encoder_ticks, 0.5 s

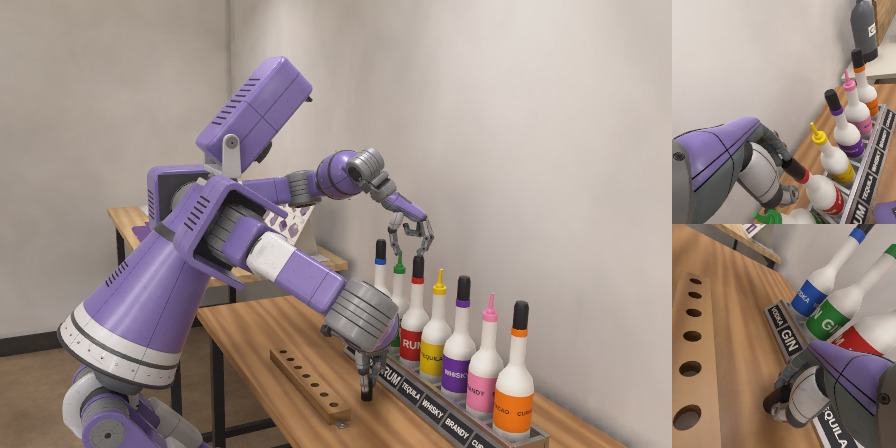R joints 87 70 -95 128 -143 37 -147, 384 -161 38, 0 -1 -100, 71 70 -1, 18, tips 15 29 124, 25 62 125, 7 62 125, -10 43 56. L joints 120 10 -71 98 61 -86 53, 509 -122 332, 2 -2 -100, -86 51 -2, 36, tips 15 -21 124, 24 -72 125, 6 -72 125, -10 -40 66. Torso joints 381. Base. Camera -275 -1292 703, 44 87 -22, 89 -45 2
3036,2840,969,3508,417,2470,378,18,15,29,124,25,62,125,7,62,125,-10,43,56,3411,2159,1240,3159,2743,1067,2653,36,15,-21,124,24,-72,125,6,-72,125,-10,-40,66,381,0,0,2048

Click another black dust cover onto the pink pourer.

3036,2840,969,3509,416,2471,379,3,18,56,114,22,47,120,5,50,120,-10,43,56,3411,2123,1238,3076,2746,1082,2607,35,14,-21,124,23,-72,125,6,-72,126,-10,-40,65,381,0,0,2048
